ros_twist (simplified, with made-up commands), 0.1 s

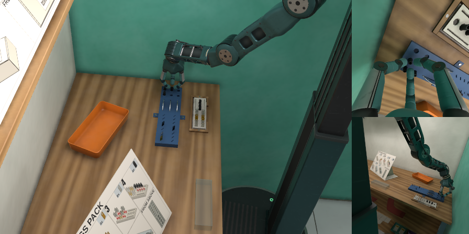R 483 -248 51, 0 0 -100, -14 99 0, 18, tips 0 -17 152, 15 8 152, -15 9 152. Base. Camera 266 1198 1292, 9 -71 -70, -98 -19 6

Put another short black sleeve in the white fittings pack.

twist: {linear: {x: 0.006, y: -0.012, z: -0.042}, angular: {x: 0.00, y: 0.00, z: 0.00}}
gripper: {position: 0.018}
thumb: {thumb_x: 0.000, thumb_y: 0.000, thumb_z: 0.000}
index: {index_x: 0.000, index_y: 0.000, index_z: 0.000}
middle: {middle_x: 0.000, middle_y: 0.000, middle_z: 0.000}
cmd_vel: {linear: {x: 0.000, y: 0.000}, angular: {z: 0.00}}
